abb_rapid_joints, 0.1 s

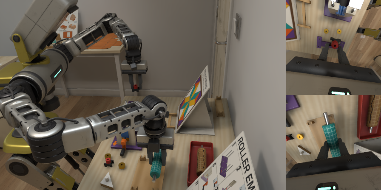R joints 94 49 -97 85 93 -86 -46, 503 -282 878, 0 0 -100, 99 -14 0, 31. L joints 115 36 -107 107 108 -82 -31, 410 124 950, 0 0 -100, -99 14 0, 29. Torso joints 337. Base. Camera 535 -863 1456, -9 87 -49, 100 5 -8
T_ROB_R: MoveAbsJ [94.1,49.2,-97.0,85.4,93.2,-86.4,-46.0], vmax, fine, tool0;
T_ROB_R: g_MoveTo 31.0;
T_ROB_L: MoveAbsJ [114.7,35.7,-107.2,107.3,108.4,-82.3,-30.9], vmax, fine, tool0;
T_ROB_L: g_MoveTo 28.8;
Set_torso [337.5];
Set_base [0.0,0.0,0.0];

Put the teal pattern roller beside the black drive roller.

T_ROB_R: MoveAbsJ [100.0,48.5,-96.9,87.6,96.8,-91.0,-43.0], vmax, fine, tool0;
T_ROB_R: g_MoveTo 21.0;
T_ROB_L: MoveAbsJ [114.8,35.8,-107.1,107.3,108.5,-82.5,-31.0], vmax, fine, tool0;
T_ROB_L: g_MoveTo 1.4;
Set_torso [336.1];
